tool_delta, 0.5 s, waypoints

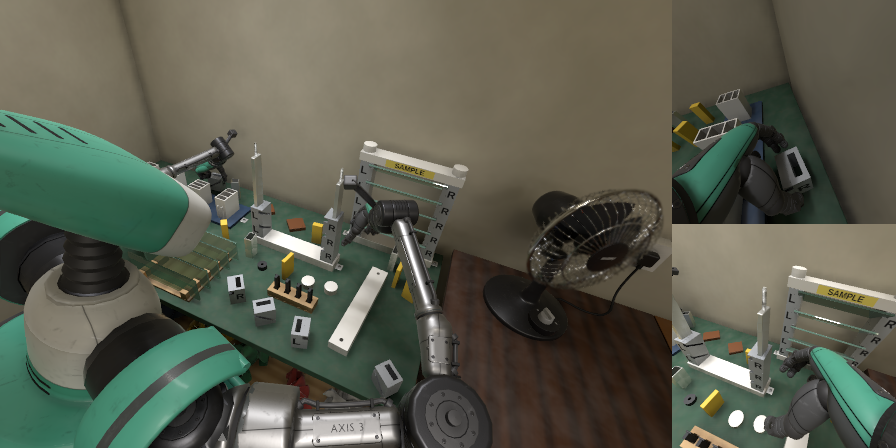R 89 497 607, -43 89 18, 38 -1 93, 65, tips 15 6 124, 24 87 126, 6 87 126, -10 40 66, -21 39 59. L -413 675 1102, 9 93 35, 97 0 -25, 67, tips 15 -6 124, 23 -87 125, 6 -88 126, -10 -41 66, -21 -39 59. Base. Camera 721, 6 62 78, 99 -10 0

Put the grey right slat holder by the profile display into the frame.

R500500500500500500501t500500500i500501500m500500500r500500500l500500500 L500500513500500500499t500500500i500500500m500500500r500500499l500500500 B500500500
